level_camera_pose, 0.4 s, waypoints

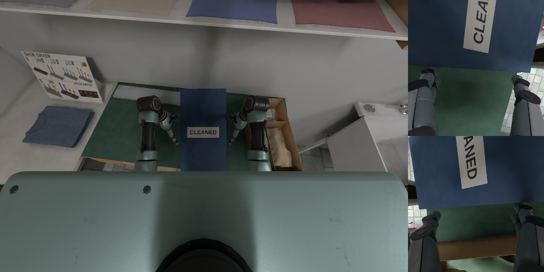R 141 662 329, -28 96 0, 7 2 100, 126, tips 0 -75 146, 12 74 146, -12 74 147. L -148 665 329, 29 96 -1, 7 -3 -100, 126, tips 0 75 146, 12 -74 147, -12 -74 146. Base. Head 0 66. Camera 819, 0 91 41, 100 0 0
R535666332472596500507502600126t500500500i500500500m500500500 L463666332529596499507497400126t500500500i500500500m500500500 B500500500 E500500

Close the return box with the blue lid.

R535666333472596500507502600126 Lm500501500 B502490500
